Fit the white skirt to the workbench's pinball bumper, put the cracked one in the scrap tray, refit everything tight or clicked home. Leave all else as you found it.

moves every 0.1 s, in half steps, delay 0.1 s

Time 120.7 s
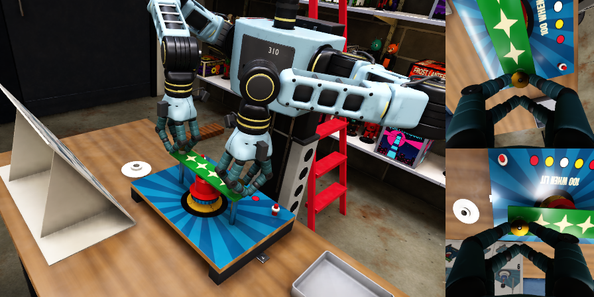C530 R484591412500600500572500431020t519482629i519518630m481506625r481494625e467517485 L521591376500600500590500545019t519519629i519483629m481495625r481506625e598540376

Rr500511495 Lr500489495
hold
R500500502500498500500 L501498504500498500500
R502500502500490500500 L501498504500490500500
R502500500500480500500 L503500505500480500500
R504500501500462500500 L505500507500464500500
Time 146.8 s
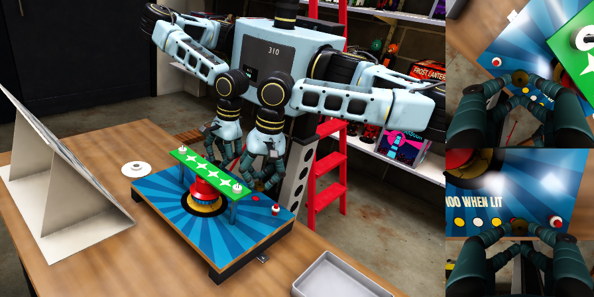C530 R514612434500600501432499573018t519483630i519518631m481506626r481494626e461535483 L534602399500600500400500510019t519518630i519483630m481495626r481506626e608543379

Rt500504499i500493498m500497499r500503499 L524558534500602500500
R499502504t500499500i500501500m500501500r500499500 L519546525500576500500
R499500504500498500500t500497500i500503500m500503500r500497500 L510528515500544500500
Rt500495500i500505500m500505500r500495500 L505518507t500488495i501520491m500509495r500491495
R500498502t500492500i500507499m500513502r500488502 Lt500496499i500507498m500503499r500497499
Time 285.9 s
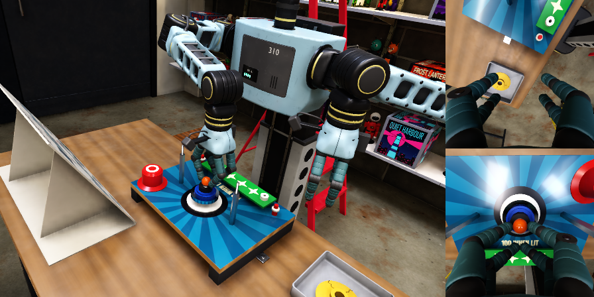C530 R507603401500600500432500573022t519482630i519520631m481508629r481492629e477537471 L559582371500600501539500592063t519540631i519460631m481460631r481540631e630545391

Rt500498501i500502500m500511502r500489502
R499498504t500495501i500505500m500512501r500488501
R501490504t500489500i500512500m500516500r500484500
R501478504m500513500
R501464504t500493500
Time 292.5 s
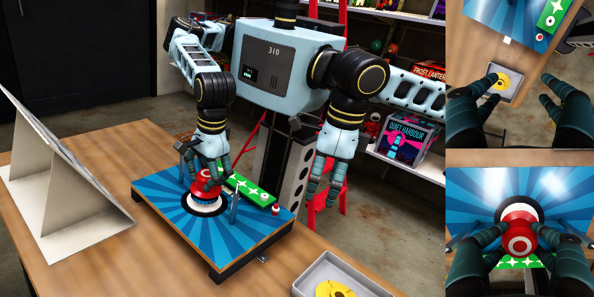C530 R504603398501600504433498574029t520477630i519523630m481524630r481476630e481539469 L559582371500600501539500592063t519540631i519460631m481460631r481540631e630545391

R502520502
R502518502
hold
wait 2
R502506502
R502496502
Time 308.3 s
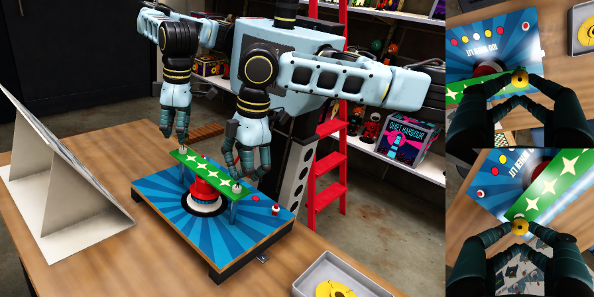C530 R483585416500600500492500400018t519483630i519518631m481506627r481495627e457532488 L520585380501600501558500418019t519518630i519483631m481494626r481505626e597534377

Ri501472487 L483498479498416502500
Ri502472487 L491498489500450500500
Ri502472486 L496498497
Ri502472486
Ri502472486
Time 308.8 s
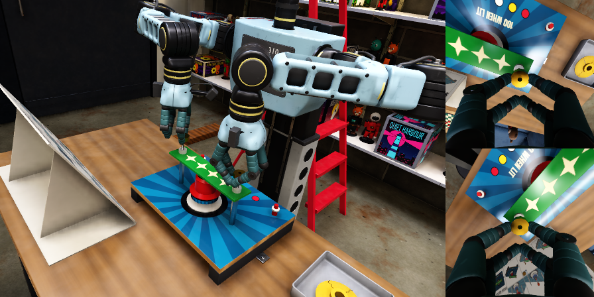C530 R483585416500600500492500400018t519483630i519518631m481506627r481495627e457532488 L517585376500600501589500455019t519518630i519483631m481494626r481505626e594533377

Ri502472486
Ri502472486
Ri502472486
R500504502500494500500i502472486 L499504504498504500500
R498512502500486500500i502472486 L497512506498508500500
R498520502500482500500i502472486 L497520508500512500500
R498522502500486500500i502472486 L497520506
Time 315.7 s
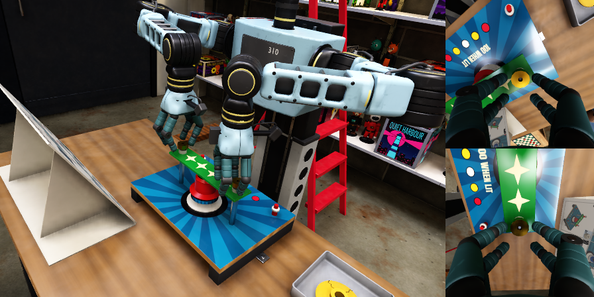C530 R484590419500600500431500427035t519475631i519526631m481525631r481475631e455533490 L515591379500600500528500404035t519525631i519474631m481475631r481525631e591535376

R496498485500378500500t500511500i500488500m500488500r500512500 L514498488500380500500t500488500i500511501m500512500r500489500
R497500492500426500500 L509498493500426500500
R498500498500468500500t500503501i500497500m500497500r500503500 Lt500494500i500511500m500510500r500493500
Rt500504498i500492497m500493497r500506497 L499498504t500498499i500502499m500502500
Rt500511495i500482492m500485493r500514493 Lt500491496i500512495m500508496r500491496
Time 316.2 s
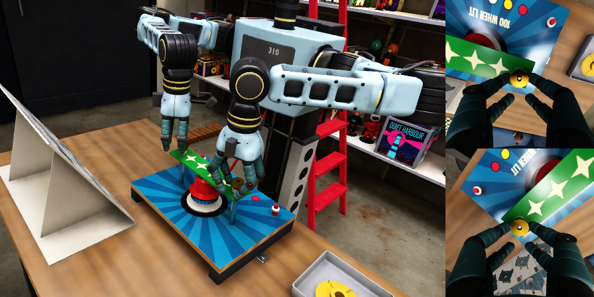C530 R483590415500600501501501400023t519480632i519520632m481516631r481484631e456536488 L517591376500600501586500450023t519519632i519480632m481485631r481516631e593535377

Rt500517492i500473487m500476488r500523488 L499500504498500500500t500483493i500521490m500517491r500481491
R501498504t500514494i500479490m500485492r500515493 Lt500478490i500528486m500523487r500475487
Rt500515494i500477490m500490495r500510495 Lt500479491i500527487m500517491r500482491
Rt500515494i500476489m500490494r500511495 Lr500486493
Rt500510496i500483493m500497498r500504498 Lt500480492
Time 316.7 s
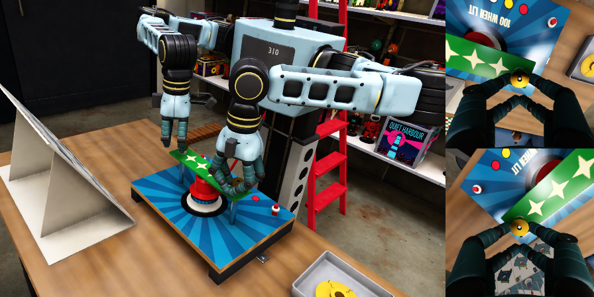C530 R483591415500600501502501400020t519482630i519518630m481505626r481494626e456536488 L517591376500600500587500450020t519518631i519482631m481494626r481505627e593535377

Rt500507498i500488496m500501501r500500501
R501496506
Rm500499500
Rr500501499
Rt500509497i500484494m500496498r500504498
Rt500511496i500481492m500493496r500506497
Rt500513495i500478491m500491495r500508496
R499496506498508500500t500515493i500475488m500488493r500511493 L497496506500508500500
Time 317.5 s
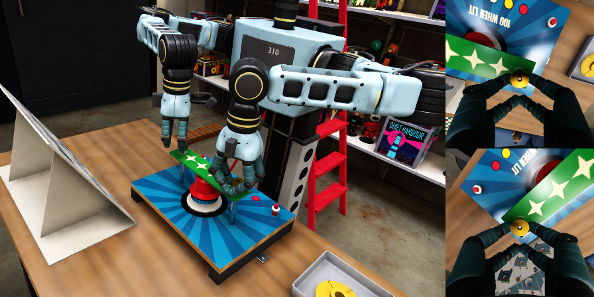C530 R483591416500600500502500400021t519482630i519519631m481506626r481494627e456536488 L517591376500600500587500450020t519518631i519482631m481494627r481505627e593535377

R502496512498548500500t500515494m500489494r500511494 L493496509500548500500
R504496519500594500500t500517493i500472487m500486493r500513493 L488498516500594500500
R509496523500630500500t500517494r500513494e495484509 L487498522500630500500e484500500
R511496524500644500500e497482510 L489498525500644500500e484496500
R515496520500648500500e499482508 L494498527500648500500
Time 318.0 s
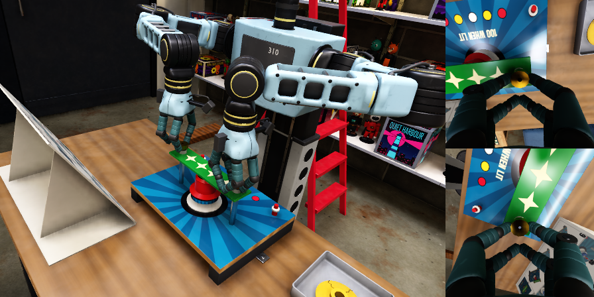C530 R483591418500600500450500414020t518482630i519518631m481505626r481494626e455535489 L515591378500600500549500413020t519518631i519482631m481494627r481505627e592535376

R520496519500648500500e501484504 L498498528500648500500
R522498513500646500500e504486501 L504498527500648500500
R523498507498646500500e506484497 L509498525500648500500
R524498503498646500500e511484491 L513498524500648500500
R523496497498648500500 L517498521500646500500
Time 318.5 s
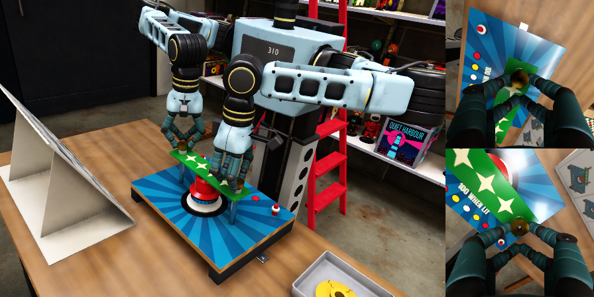C530 R488591420500600500400500504020t518482630i519518631m481505626r481494627e456531490 L515591383500600500445500417020t519517631i519482631m481494627r481505627e591535376

R521496493500648500500 L520498515500646500500
R518496488500648500500 L523498511500646500500
R514498486500648500500 L524498505500648500500
R508498483498648500500 L524498499500648500500
R504498482498648500500e523482483 L523498495500646500500e520504503
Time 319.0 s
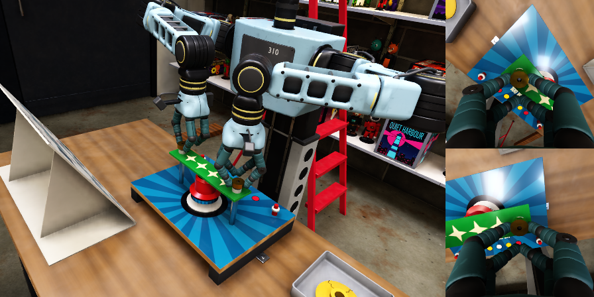C530 R492591418500600501458500591020t518482630i519518631m481505626r481494627e459527487 L520591385500600500401500511020t518517631i519481631m481494627r481505627e595537376

R498498482500646502500 L519498491500646500500e518502502
R495498481500646502500 L516498486500646500500e516502502
R488498482500646500500 L512498484500648500500e510504501
R484498486500648500500 L509498481498648500500
R481498489500648500500 L503498478498648500500
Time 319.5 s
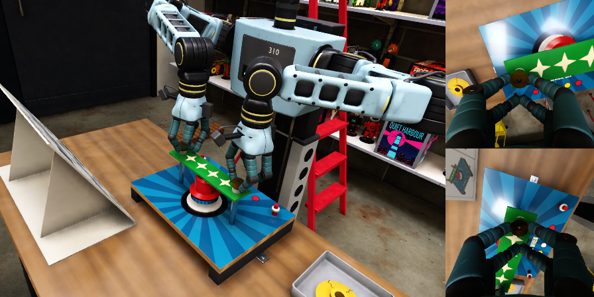C530 R491591413500600500561500580019t518482630i519518631m481505626r481494627e464524484 L524591382500600501463499593020t518517631i519482631m481494627r481505627e600538377

R479498493500648502500 L497498479500646500500
R478498499500646502500 L493498479500646500500
R477498503500646500500 L488498482500646500500e486498498
R477498507500638500500t500514495i500480492m500490495r500510495 L484498486500640502500t500486495i500521491m500510495r500490495
R483498508500600500500t500505499i500493498m500497499r500503499 L487498492500598502500t500495498i500508497m500504498r500496498
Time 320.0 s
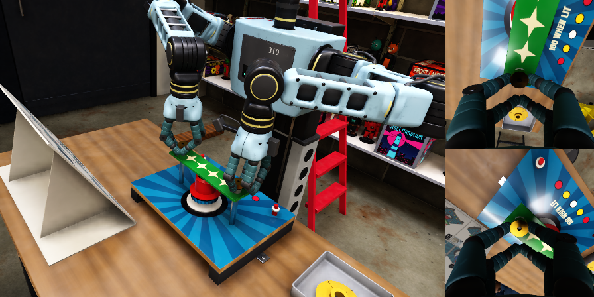C530 R487591411500600500599500483019t518482630i519518631m481505627r481494627e466520484 L523591378500600501565499576020t518517631i519482631m481494627r481505627e599540377

Rt500499500i500501500m500501500r500499500 L492498497500552500500t500501500i500499500m500499500r500501500
Rt500496500i500503500m500503500r500497500 L496498501498516500500t500503500i500497500m500497500r500503500
R499498504t500495500i500504500m500505500r500495500 Lt500504500i500495500m500495500r500505500
Rt500492500i500506499m500513502r500487502 Lt500508500i500491500m500487502r500514502
R502498502498492500500t500496500i500506499m500514503r500486503 L502498502500492500500t500507500i500495500m500486503r500515503
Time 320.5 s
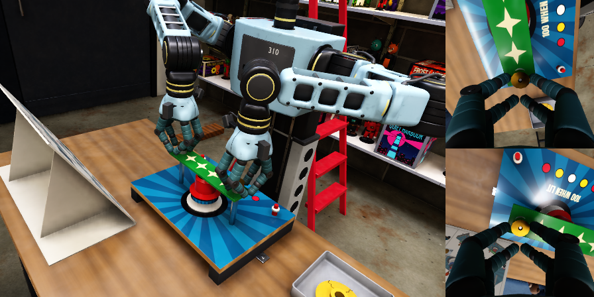C530 R485591412500600500588500452028t518478631i519522631m481509627r481490627e466519484 L521591377500600500586500550028t518522631i519478631m481490627r481509627e598539377

R510498501498452500500i500503500m500513503r500488503 L507498507500450500500t500503500i500498500m500488503r500513503
R516498500500406500500r500492502 L512498514500404500500m500492502
R522500501500370500500m500505501 L513500520500370500500r500504501
R524500503500356500500i500499500m500503501r500497501 L513498524500358500500t500499500m500497501e512498502
R523500509500354500500 L507498525500354500500e508494501
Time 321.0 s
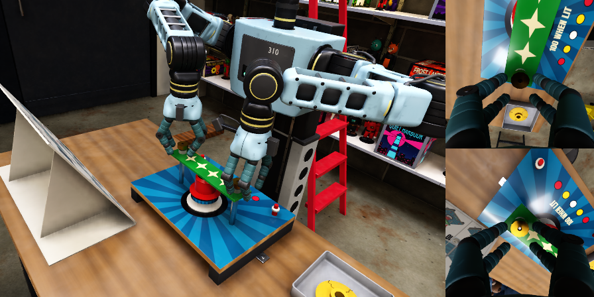C530 R487591411500600500600500504036t518474631i519526631m481524630r481476631e466521484 L523591378500600500548500588037t518526631i519474631m481476630r481524631e599540377

R520498515500352500500 L502498527500352500500r500501500e502494500
R518498519500352500500 L496500526500352500500e496494499
R513498520500354500500 L493498525500352500500e490496499
R509500523500354500500 L487498522500354500500e484494498
R505500525500354500500 L483498520500354500500e480494497
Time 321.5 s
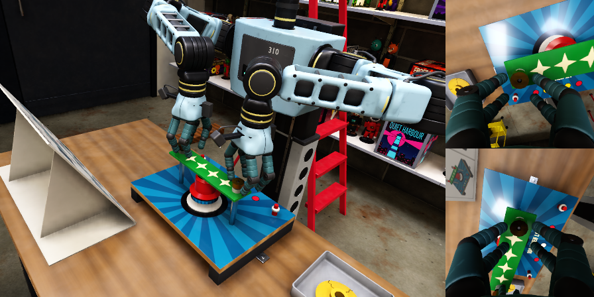C530 R491590414500600500542500591035t518474631i519526631m481525631r481475631e463524484 L523591383500600500444500583036t518526631i519474631m481475631r481525631e600539377

R500500526500354498500 L480498515500354500500e478494497
R496500526500354498500 L478498511500352500500e472492498
R491500525500354498500 L477498507500352500500e472492498
R487498522500352500500 L478498501500352500500e474492498
R483498518500352500500 L478498495500354500500e476492499
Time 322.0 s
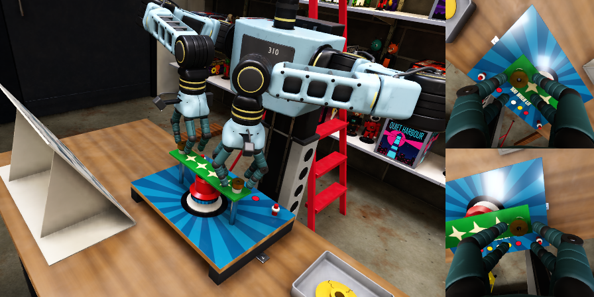C530 R491591419500600500440500580035t518474631i519526631m481525631r481475631e459528487 L518591385500600500401500489036t518526631i519474631m481475631r481525631e595537377

R480498513500354500500 L481500491500354500500e480494499
R479500509500354500500 L484500486500354500500e482496500
R477500505500354500500 L488498484500354500500e486496500
R478500499500352500500 L493498481500352500500e490494501
R478498495500354500500 L496498481498352500500
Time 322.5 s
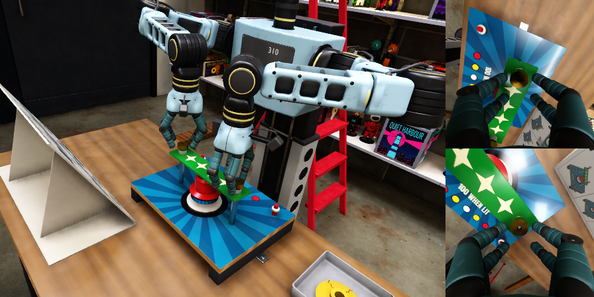C530 R486591420500600500401500483035t518474631i519526631m481525631r481475631e455531490 L515591382500600500464500407036t518526631i519474631m481475631r481525631e591536376

R481500491500354500500 L503498480498352500500
R484498488500354500500 L507498481500354500500
R488500484500352500500 L510498483500354500500
R493498481500360500500t500505500i500495500m500494500r500506500 L514498486500362500500t500494500i500506500m500506500r500495500
R498500488500400500500t500511500i500489500m500488500r500512500 L511498491500402500500t500488500i500512500m500511500r500489500e508496501
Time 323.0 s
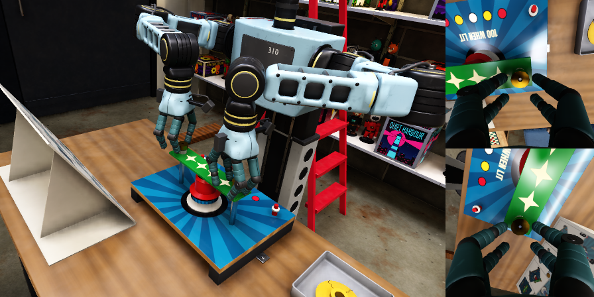C530 R483591417500600500469500405035t518474631i519526631m481525631r481475631e455535489 L516591378500600500566500425036t518526631i519474631m481475631r481525631e592535376

R499498496500448500500t500511500i500489500r500511500 L506498497500448500500t500495500i500504500m500503500r500496500e506496501
R500500502t500504499i500493498m500493498r500507498 Lt500495498i500509498m500509498r500491498
Rt500508496i500484494m500487494r500513494 Lt500489495i500518493m500516493r500484494
Rt500514493i500474488m500479489r500521489 Lt500482492i500527487m500525488r500476488
Rt500516493i500474487m500480489r500520489
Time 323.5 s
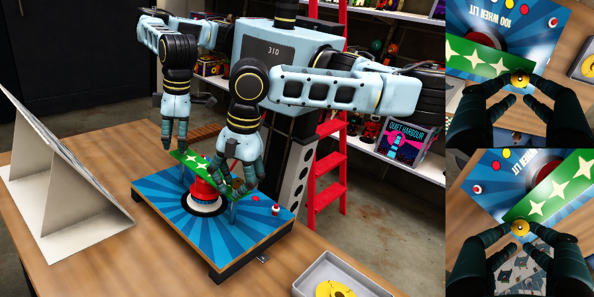C530 R483591416500600500502500400021t518482630i519519631m481510628r481491628e456536488 L517591376500600500587500450021t518519631i519482631m481491628r481510628e593535377

R499498504t500517493i500473487m500485492r500515492 Lt500481492i500527487m500514493r500486493
Rm500486493 Lt500482493r500487494
hold
hold
L499496506
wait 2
R500498512500548500500e500490502 L492496511500548500500
R504498519500596500500 L488496516500596500500
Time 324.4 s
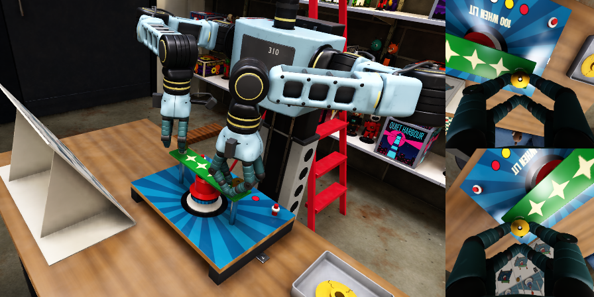C530 R483591416500600500502500400019t518483630i519518630m481505627r481495627e456536488 L517591376500600500587500450020t518518630i519482631m481495626r481506627e593535377

R507498525500634500500 L485496522500634500500
R511498524498644500500 L489496525500644500500
R515498520498646500500 L492496527500648500500e488496500
R520498517500648500500 L498496528500648500500
R520498513500648500500e506482499 L502496527500648500500
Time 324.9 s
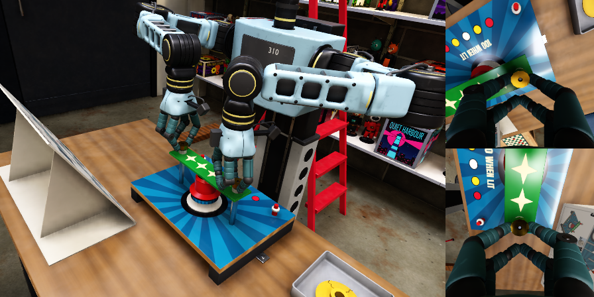C530 R484591419500600500425500434019t518482630i519518630m481505627r481495627e455534490 L515591380500600500518500402019t518518630i519483630m481495626r481506627e591536376

R523498507500648500500e508480497 L507496525500646500500
R522498503500648500500e511480493 L513496524500648500500
R522498499500648500500e514484490 L515496520500648500500
R519498493498648500500e518482484 L520496515500648500500
R517498490498648500500 L521498511500646500500
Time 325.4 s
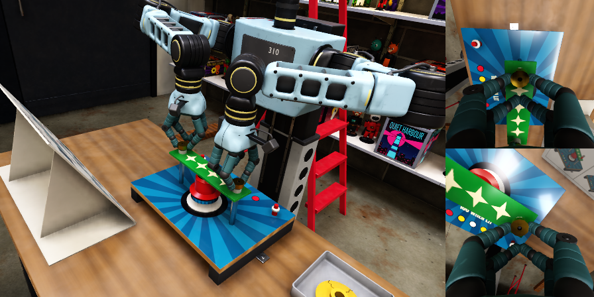C530 R489591420500600501407500536019t518482630i519518630m481505627r481495627e456530489 L516591384500600500421500439019t518517630i519482631m481495626r481506627e592536376

R512498485498646500500 L522498505498646500500
R508498483500646500500 L522498501498646500500
R504498482500648500500 L521496495498648500500
R500498482500648500500 L519496491500648500500
R494498483500648500500 L516496488500648500500e518504502
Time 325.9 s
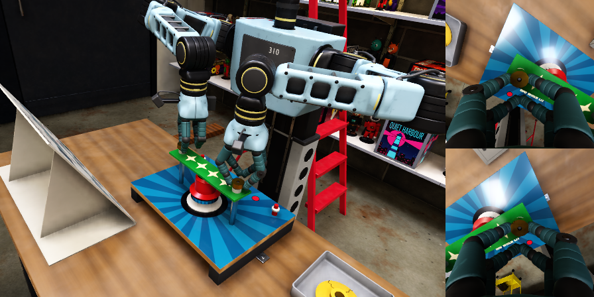C530 R492591416500600501489500599019t518482630i519518630m481505627r481495627e461526486 L521591385500600500409500541019t518517630i519482631m481495626r481506627e597538377

R490498485500648500500 L512498484500646500500e516502502
R486498486500648502500 L506498483500646500500e508500501
R481498489500646502500 L501496480500648500500e502502500
R478498495500646500500e517480496 L497496479500648500500e498502498
R476498499498646500500 L493496481500648500500e492500499
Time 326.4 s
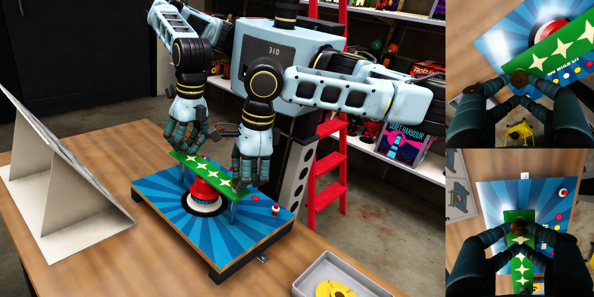C530 R490591412500600500583500556019t518482630i519518630m481505627r481495627e464524483 L524591381500600500494500600019t518517630i519482631m481495626r481506627e600539377

R477498505498648500500 L486498484500646502500
R477498507500640502500t501513496i500479492m500490495r500511495 L484498486500638502500t500487495i500521491m500510495r500490495
R485498508500598500500t500504499i500493498m500496499r500504499 L487498492500598502500t500496499i500507498m500503499r500497499
R491498507500552500500t500499500i500501500m500501500r500499500 L492496499498552500500t500501500i500499500m500499500r500501500
Rt500497500i500503500m500503500r500497500 Lt500503500i500497500m500497500r500503500
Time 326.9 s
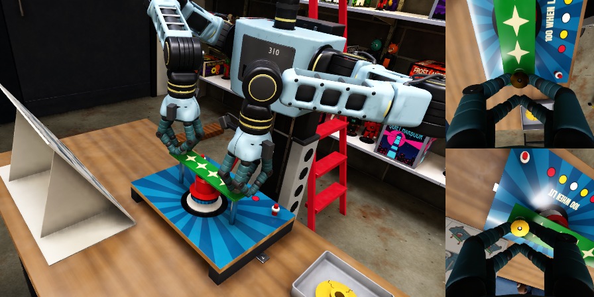C530 R485591411500600500591500459020t518482630i519518631m481506627r481494627e466519484 L522591377500600501582500557020t518518630i519482631m481494627r481506627e598540377

Rt500495500i500504500m500505500r500495500 Lt500504500i500495500m500495500r500505500
Rt500492500i500506499m500513502r500487502 L500500502500500500500t500507500i500492500m500487502r500513502
R504500503500490500500t500496501i500507500m500514503r500486503 L502500502500492500500i500495500m500486503r500514503
R510498501500450500500t500498501i500503500m500513503r500487503 L507500507500452500500t500503500m500487503r500512503
R516498500500404500500 L512498514500404500500r500508502
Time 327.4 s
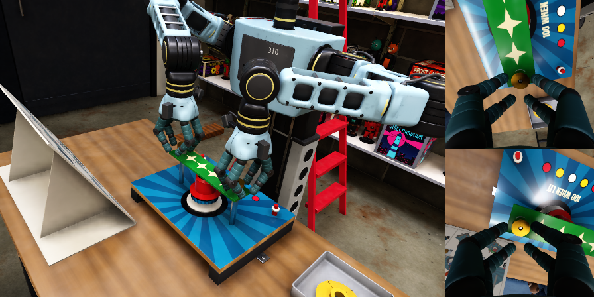C530 R485591412500600500588500453034t518475630i519525631m481517629r481483629e466518485 L521591377500600500586500551035t518525631i519475631m481484628r481517629e598540377

R520498501500370500500i500499500m500505501r500495501 L513498520500370500500m500495501
R522500503500358500500 L511498524500356500500m500497501r500503501e510496501
R523500509500354500500 L507498525500354500500e506494501
R520500513500354500500 L500498526500352500500e502492500
R518498519500354500500 L496498526500352500500e496494499
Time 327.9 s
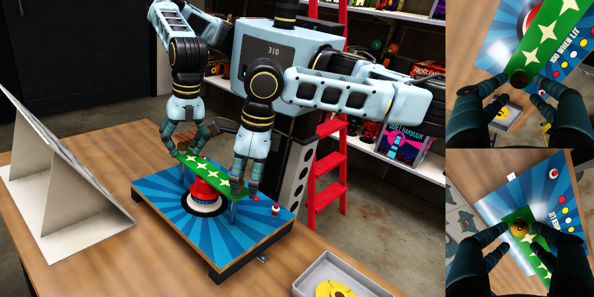C530 R489591411500600500593500536035t518475631i519526631m481525631r481475631e465522483 L523591380500600500517500599036t518526631i519474631m481475631r481525631e600539377

R515498520500354500500 L493498525500352500500e490496499
R511498526500352500500 L487498522500354500500e484494498
R507500525498352500500 L483500520500354500500e480494497
R500500526500354498500 L480498515500354500500e478494497
R495500525500354500500 L478498511500352500500e472492498
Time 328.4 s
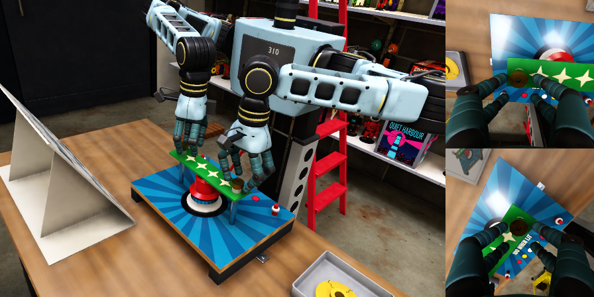C530 R492591415500600500510500599035t518475631i519526631m481525631r481475631e462525485 L522591384500600500420500560036t518526631i519474631m481475631r481525631e598538377

R491500525500354500500 L477498505500352500500e474492498
R487498522500354500500 L478498501500352500500e474494498
R481498518500354500500 L478498495500354500500e476494499
R480498513500352500500 L481498491500354500500e478496499
R477500509500352500500 L484500486500354500500e482494500
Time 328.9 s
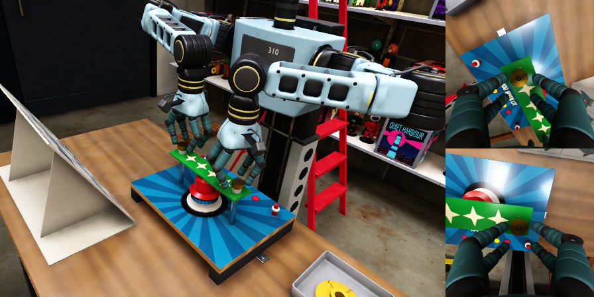C530 R490591420500600500417500556035t518475631i519526631m481525631r481475631e457529489 L517591385500600500410500457036t518526631i519474631m481475631r481525631e593537376

R477500505500354500500 L488500484500354500500e486494500
R478500499500354500500 L493498481498352500500e490494501
R478498495500354500500 L496498481498354500500e494494501
R481498489500352500500 L503498480500352500500
R484498486500352500500 L507498481500354500500
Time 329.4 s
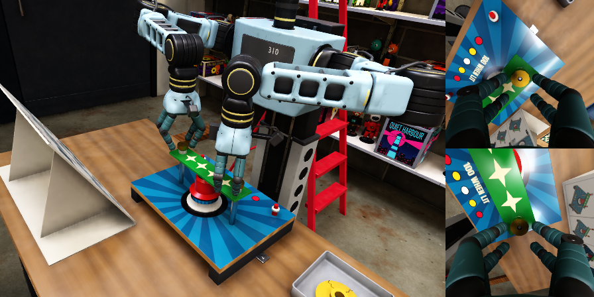C530 R485591420500600500412500452035t518475631i519526631m481525631r481475631e455533490 L514591381500600500496500400036t518526631i519474631m481475631r481525631e591535376

R490500483500354500500 L512498484500352500500
R492500483500362500500t500506500i500495500m500495500r500505500 L514498486500362500500t501495500i500506500m500506500r500494500
R495500489500402502500t500512500i500489500m500489500r500511500 L511498491500402500500t501489500i500512500m500512500r500488500
R499500496500446500500i500489500 L506498497500448500500t500489500m500511500r500489500
Rt500506500i500496500m500496500r500504500 Lt500497499i500505498m500505498r500494498
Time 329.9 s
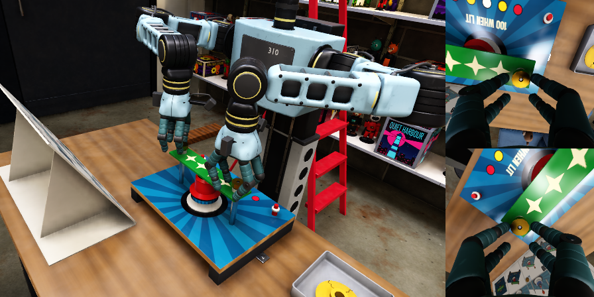C530 R482591416500600500495500400025t518480631i519522631m481521631r481479631e456536488 L516591377500600500583500444027t519522631i519479631m481479631r481521631e593535377

Rt500502499i500498499m500499500r500501500 Lt500492496i500513494m500511495r500489494
Rt500509497i500488496m500492497r500509497 Lt500486493i500523489m500518490r500481490
Rt500515494i500477491m500481492r500519492 Lt500484493i500523489m500519490r500481490
Rt500520490i500471486m500475487r500525487 Lt500481493i500525489m500515493r500485493
R501498504498510502500t501520491m500482490r500518490 L499498506500508500500
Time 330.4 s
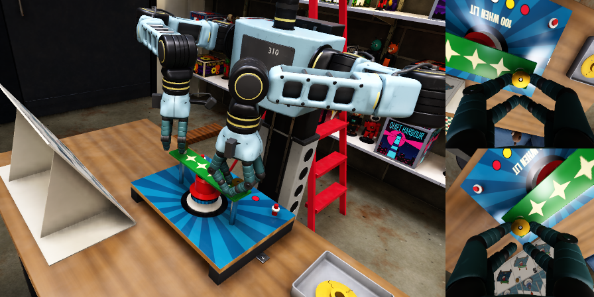C530 R482591416500600500503500400020t518483632i519520631m481509628r481491628e456537488 L517591376500600500587500451020t519519630i519483630m481494626r481505626e593536377

R503498510498548502500t501520491i500471486m500485492 L493498509500548500500e488492500
R504498519500594500500 L488498515500594500500i500525488
R507498521500628500500e494484511 L487498520500628500500
R511498522500644500500e497482510 L489498525500642500500
R515498520500646500500e499480508 L493498525500646500500
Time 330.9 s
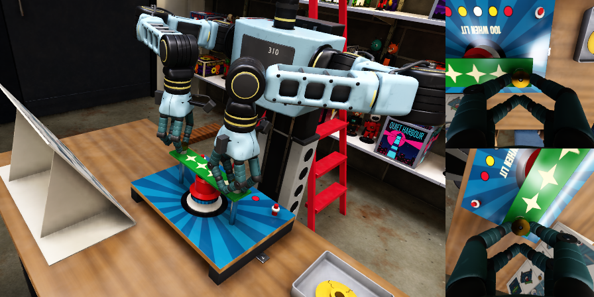C530 R483591418500600500461500408019t519484631i519519631m481505627r481495627e455535489 L515591378500600500559500419020t519519630i519484630m481494627r481505627e592535377

R518498517500646500500 L496498526500646500500
R521498511500646500500 L502498527500646500500
R521498507498646500500 L507498525500646500500
R520498503498646500500 L511498524500646500500e510502499
R520498499498646500500 L513498520500644500500e514500500
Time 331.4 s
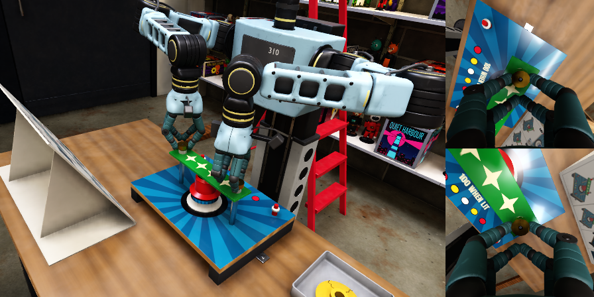C530 R487591420500600500400500491019t519484631i519519631m481505627r481495627e455532490 L515591383500600500456500410020t519519630i519483630m481494627r481505627e591536376

R517496492500646500500 L518498517500644500500
R515496490500646500500 L521498511500644500500
R512496485500646500500 L521498507500646500500
R508498485500646500500 L522496503500646500500
R502498482500648500500 L521496497500646500500e520502503
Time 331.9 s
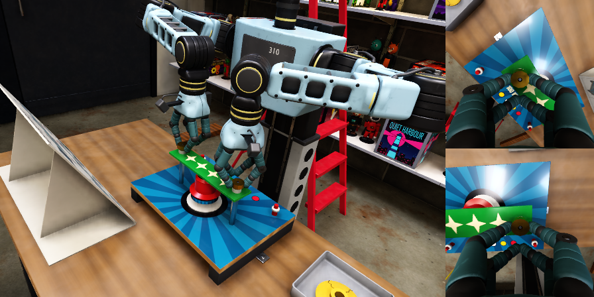C530 R492591418500600501444500583019t519484631i519519631m481505627r481495627e459528487 L519591385500600500400500495020t519518630i519482631m481494627r481505627e595537376

R498498484500646502500e524480485 L519498495500646500500
R494496483500646502500 L515498490500646500500
R490496485500646502500 L512496485500644502500
R485496488500646502500 L506496483500644500500t500484494
R481496491500646502500i501472487 L502496482500644500500
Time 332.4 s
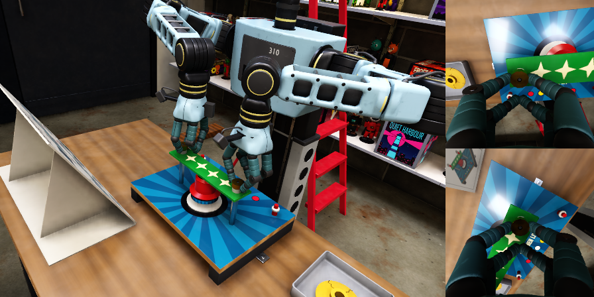C530 R492591413500600501547499588019t519484631i519519631m481505627r481495627e463525484 L523591383500600500449500586020t519518630i519482631m481494627r481505627e599539377

R478496495500646500500i501472487 L498496482500646500500e496502499
R478496499500646500500i501472487 L492498483500646502500e494500499
R477496505498646500500i501471486 L488498484500646502500e490498499
R479496509500638502500i502471486 L485496488500638502500
R485496510500600502500i502471486 L487496492500598500500
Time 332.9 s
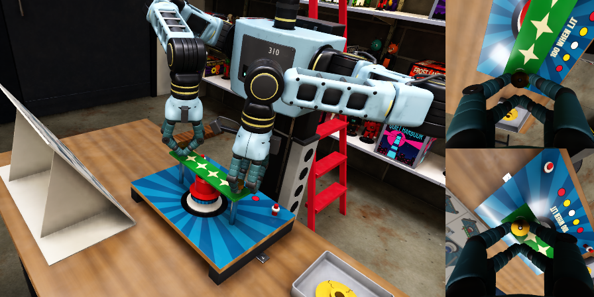C530 R487591411501600500600499501019t518484631i519519631m481505627r481495627e465522484 L523591378500600500551500586020t519518630i519482631m481494627r481505627e599539377

Ri502471486 L492496499500552500500
R499496506500518500500i502470486
Rt501519492i501470486
Ri501470486
R505498509502504500500i501470485 L502498500498504500500
